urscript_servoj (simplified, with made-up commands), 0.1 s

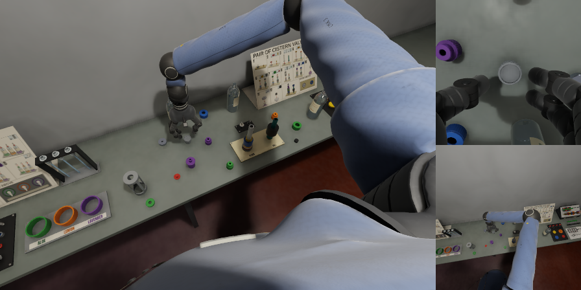R joints 86 26 -116 96 -63 -6 78, 734 -101 85, 0 0 -100, 15 99 0, 45, tips 0 -35 177, 15 33 178, -15 33 178. Torso joints 904. Base. Head -21 57. Camera 124 -31 887, 51 -19 -84, -36 -93 0
servoj([1.5082, 0.4508, -2.0195, 1.6736, -1.1054, -0.1083, 1.3638])
rq_move(179)
set_thumb([0.000, -0.035, 0.177])
set_index([0.015, 0.033, 0.178])
set_middle([-0.015, 0.033, 0.178])
set_torso([0.904])
set_base([0.000, 0.000, 0.0000])
set_head([-0.3630, 0.9895])

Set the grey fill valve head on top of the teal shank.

servoj([1.5056, 0.4504, -2.0197, 1.6714, -1.1036, -0.1098, 1.3617])
set_base([0.000, 0.000, -0.0004])
set_head([-0.3602, 0.9888])
